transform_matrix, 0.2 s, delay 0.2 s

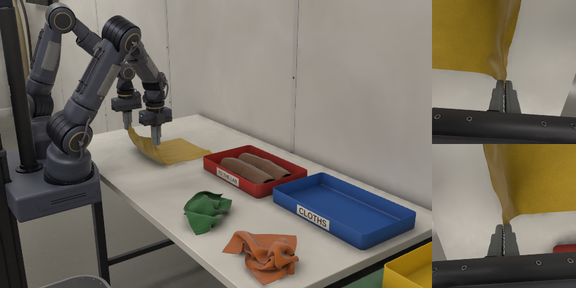R 402 -106 903, -2 1 -100, 100 0 -2, 2. L 398 134 902, -2 0 -100, -100 0 2, 2. Base. Camera -387 -1705 1504, 52 79 -33, 83 -55 -2
right matrix: 0.002 1.000 -0.021 0.402 1.000 -0.002 0.005 -0.106 0.005 -0.021 -1.000 0.903; gripper: 0.002
left matrix: -0.004 -1.000 -0.019 0.398 -1.000 0.004 0.002 0.134 -0.002 0.019 -1.000 0.902; gripper: 0.002
base: 0.000 0.000 0.000

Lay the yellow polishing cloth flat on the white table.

right matrix: 0.002 0.980 -0.198 0.441 1.000 -0.001 0.008 -0.106 0.007 -0.198 -0.980 0.901; gripper: 0.000
left matrix: -0.004 -0.981 -0.194 0.436 -1.000 0.005 -0.002 0.134 0.003 0.194 -0.981 0.901; gripper: 0.000
